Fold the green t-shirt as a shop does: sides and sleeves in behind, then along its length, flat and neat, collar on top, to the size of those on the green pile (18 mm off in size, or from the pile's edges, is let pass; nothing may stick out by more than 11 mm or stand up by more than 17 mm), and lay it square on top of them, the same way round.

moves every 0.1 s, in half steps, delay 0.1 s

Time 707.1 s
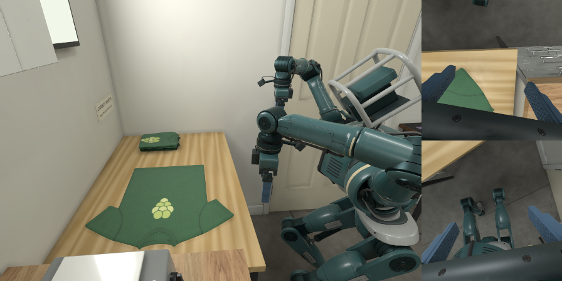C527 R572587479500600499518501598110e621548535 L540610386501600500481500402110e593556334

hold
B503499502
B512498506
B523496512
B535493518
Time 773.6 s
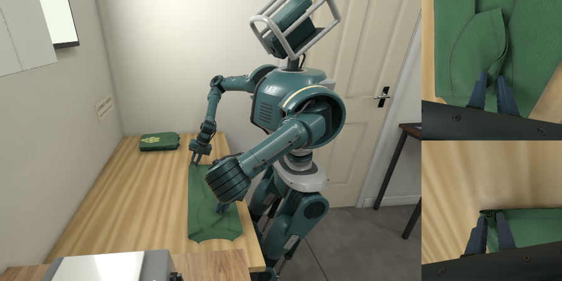C527 R476660504463593497593537507016e512571569 L508660418464593497593537507016e509577353

hold
hold
hold
hold
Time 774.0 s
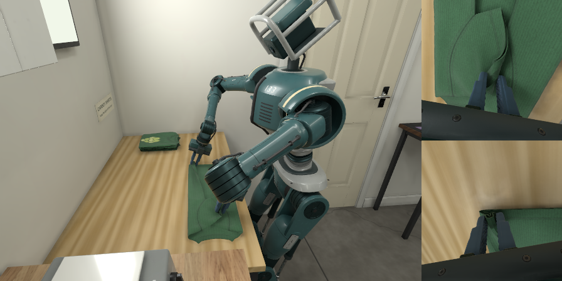C527 R476660504463593497593537507016e512571569 L508660418464593497593537507016e509577353

hold
hold
hold
hold
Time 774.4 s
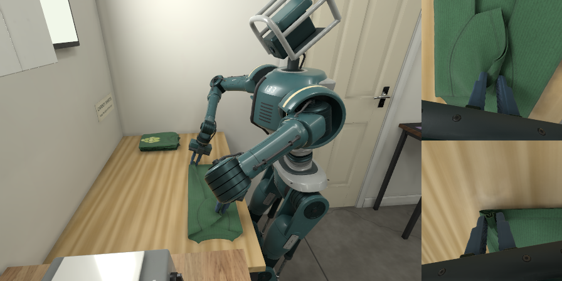C527 R476660504463593497593537507016e512571569 L508660418464593497593537507016e509577353

hold
hold
hold
hold
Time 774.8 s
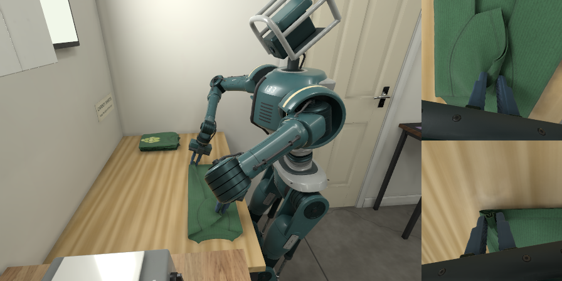C527 R476660504463593497593537507016e512571569 L508660418464593497593537507016e509577353

hold
hold
hold
hold
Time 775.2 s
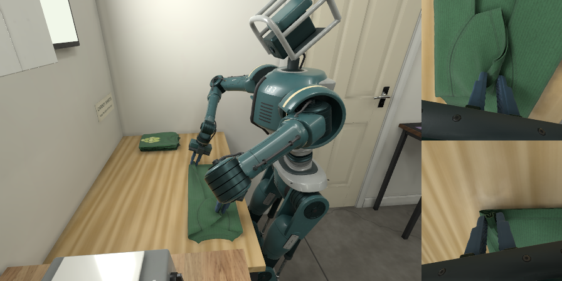C527 R476660504463593497593537507016e512571569 L508660418464593497593537507016e509577353

hold
hold
hold
hold
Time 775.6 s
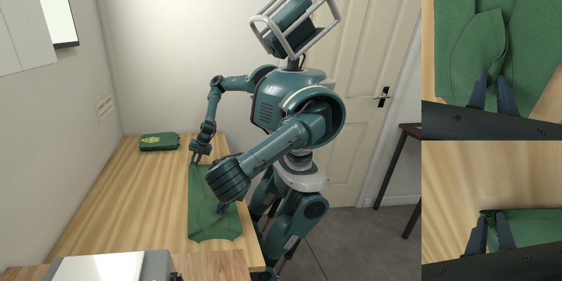C527 R476660504463593497593537507016e512571569 L508660418464593497593537507016e509577353

hold
hold
R500498500500500500514 L500500500500500500514
R502498500 L502498500
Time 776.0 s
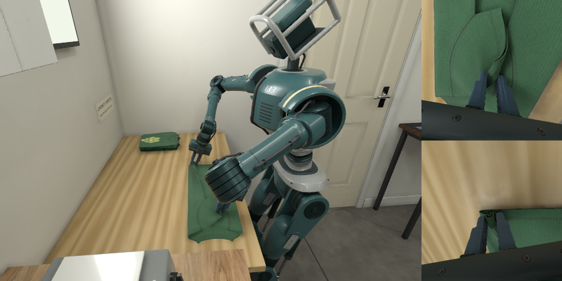C527 R476660504463593497593537507016e512571569 L508660418464593497593537507016e509577353

R504496500500500500522 L504496500500500500520
R506496500 L504496500
R504494500500500500505 L504496500500500500503
R508490502500500498500 L508490500500500498500
